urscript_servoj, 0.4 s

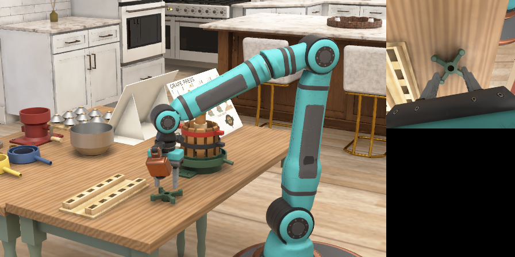R joints -36 -11 126 -1 65 -57, 423 260 58, 0 -1 -100, -100 -5 0, 52. Camera -358 1987 798, 35 -89 -28, -93 -37 0
servoj([-0.6280, -0.1963, 2.2004, -0.0133, 1.1423, -0.9898])
rq_move(134)

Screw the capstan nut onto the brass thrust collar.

servoj([-0.6244, -0.1948, 2.2076, -0.0109, 1.1306, -0.9949])
